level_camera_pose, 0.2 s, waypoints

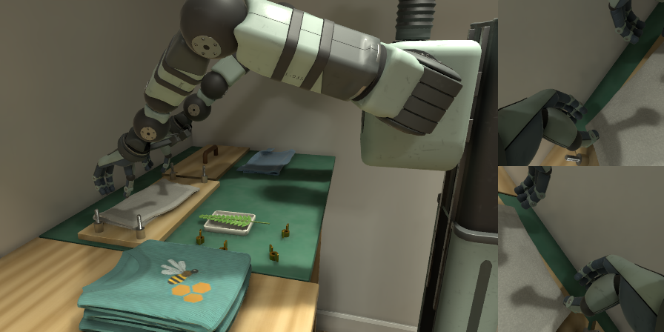R -252 299 913, -14 99 3, -98 -14 14, 29, tips 12 18 104, 18 60 105, 3 60 105, -10 61 102. L -296 299 749, -12 99 5, 91 13 -39, 30, tips 13 -18 104, 18 -61 105, 3 -61 105, -11 -61 102. Base. Camera 378, 0 31 95, 100 1 0
R437575478486599503402486514029t500500500i500500500m500500500r500500500 L426575437488599505591513461030t500500500i500500500m500500500r500500500 B500500500

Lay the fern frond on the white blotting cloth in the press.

R438568478488599502402488514035t500497500i500502500m500503500r500503500 L427568437490599505592511461035t500502500i500497500m500497500r500498500
